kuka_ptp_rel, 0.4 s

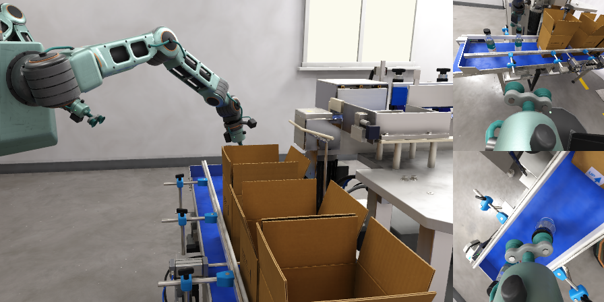R joints 107 -5 -18 62 -8 -31 -93, 729 -319 200, 25 -19 -95, -96 -19 -22, 0. L joints 131 36 19 142 -20 18 87, 409 85 324, 36 -75 -55, -92 -39 -7, 40. Torso joints 627. Camera -417 -1115 578, 77 59 -25, 61 -79 0

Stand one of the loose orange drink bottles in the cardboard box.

R: PTP_REL {A1 -3.43, A2 2.00, A3 0.33, A4 -5.67, A5 -0.79, A6 -3.14, A7 -0.20}
L: PTP_REL {A1 -0.02, A2 -0.14, A3 0.08, A4 -0.07, A5 0.03, A6 0.03, A7 0.15}
